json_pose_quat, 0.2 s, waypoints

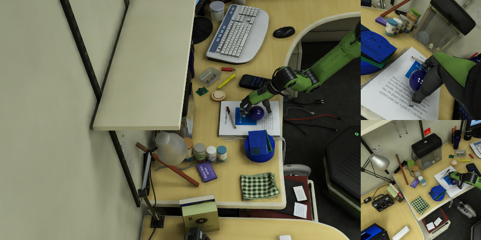R 538 -346 47, 5 -5 -100, 75 -65 7, 96, tips 15 -11 123, 21 101 126, 4 105 125, -12 105 121. Camera 1475 540 1452, -36 -57 -74, -77 63 -12
{"arm": {"position": [0.538, -0.346, 0.047], "rotation": [0.034, 0.909, 0.416, 0.014], "gripper": 0.096, "thumb": [0.015, -0.011, 0.123], "index": [0.021, 0.101, 0.126], "middle": [0.004, 0.105, 0.125], "ring": [-0.012, 0.105, 0.121]}}

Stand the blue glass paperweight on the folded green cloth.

{"arm": {"position": [0.538, -0.347, 0.045], "rotation": [0.034, 0.909, 0.416, 0.015], "index": [0.021, 0.104, 0.125]}}
